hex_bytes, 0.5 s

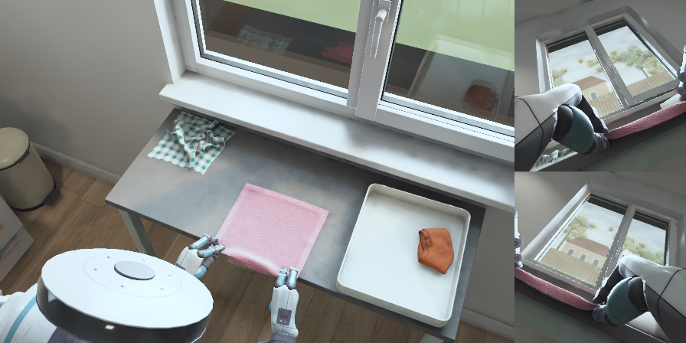R 25 1303 618, 13 44 89, 17 -89 41, 1, tips 21 47 154, 30 67 156, 6 68 154. L -172 1300 705, 60 43 67, -19 89 -41, 0, tips 21 -45 155, 30 -64 155, 6 -66 155. Base. Camera 1315, -3 80 60, 100 4 0

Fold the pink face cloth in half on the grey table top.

7EE99C7F59E18248C1FFF8008008008008008008008008007FD66A80160A7FF755FFF800800800800800800800800800800800800
